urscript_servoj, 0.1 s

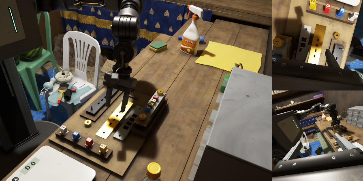R joints 32 61 11 127 -65 51 -98, 364 -262 332, -4 98 -20, 100 3 -2, 110. L joints 95 35 -98 95 -65 9 -104, 577 177 80, 8 -33 -94, -97 -24 0, 54. Torso joints 624. Camera 1031 -273 655, -49 62 -61, 76 65 5
servoj([0.5530, 1.0597, 0.1976, 2.2090, -1.1366, 0.8912, -1.7071]) # right
rq_move(0) # right
servoj([1.6541, 0.6029, -1.7059, 1.6498, -1.1404, 0.1509, -1.8201]) # left
rq_move(129) # left
set_torso([0.624])

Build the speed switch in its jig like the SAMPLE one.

servoj([0.5547, 1.0594, 0.1961, 2.2087, -1.1367, 0.8906, -1.7066]) # right
servoj([1.6374, 0.6043, -1.7103, 1.6481, -1.1285, 0.1384, -1.8276]) # left
